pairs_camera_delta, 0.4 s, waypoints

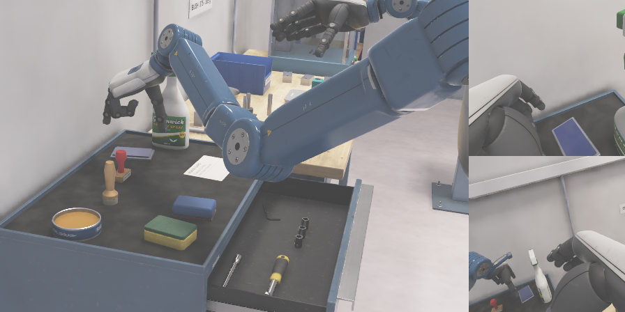R 165 -302 1715, -72 66 -21, -62 -48 61, 136, tips 21 -15 175, 30 148 177, 6 149 178, -18 150 173, -40 147 146. L -262 -90 1744, -6 83 56, 99 13 -10, 88, tips 21 8 177, 22 -141 178, 9 -62 105, -14 -57 93, -30 -55 84. Camera 1631, 5 -93 -36

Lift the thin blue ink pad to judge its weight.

R: position x=+0 y=+0 z=+0 rotation rx=+0.0 ry=+0.0 rz=+0.0 | L: position x=-13 y=+4 z=+37 rotation rx=+8.6 ry=-4.5 rz=-3.3 index index_x=+0 index_y=+0 index_z=+0 middle middle_x=+0 middle_y=+0 middle_z=+0 ring ring_x=+0 ring_y=+0 ring_z=+0 little little_x=+0 little_y=+0 little_z=+0
